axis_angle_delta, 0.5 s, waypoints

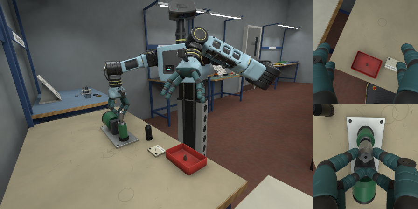R 500 -103 157, 0 0 -100, 97 -26 0, 17, tips 18 -16 131, 19 17 131, -19 6 127, -19 -5 127. L 505 267 280, 55 4 -83, 7 -100 0, 112, tips 19 66 131, 19 -66 131, -19 -66 131, -19 66 131. Base. Camera 948 521 399, -74 -62 -27, -63 78 -6

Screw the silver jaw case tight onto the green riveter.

right position: -1.4 1.5 -0.1; rotation: 0.01 0.00 -1.00 70.7; gripper: 0.2; thumb: 0.0 1.5 -0.6; index: 0.0 -2.3 -1.1; middle: 0.0 -1.0 -0.6; ring: 0.0 1.0 -0.6
left position: 0.0 0.0 0.0; rotation: 0.85 -0.51 0.11 0.1; thumb: 0.0 0.0 0.0; index: 0.0 0.0 0.0; middle: 0.0 0.0 0.0; ring: 0.0 0.0 0.0
base: 0.0 0.0 0.0
